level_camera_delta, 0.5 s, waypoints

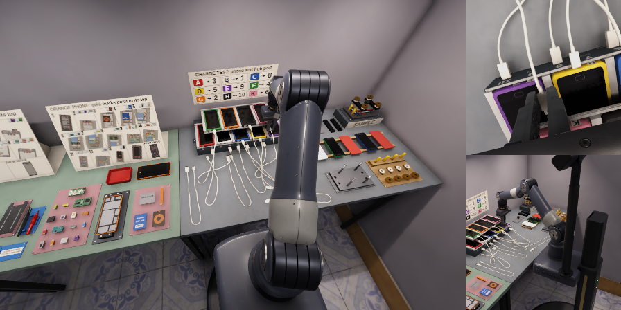R 182 622 651, 0 100 -1, -98 0 -19, 11. Base. Head -11 52. Camera 735, 0 79 61, 100 0 0

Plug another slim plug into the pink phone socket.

R487496507501500500489 B500500500 E500500
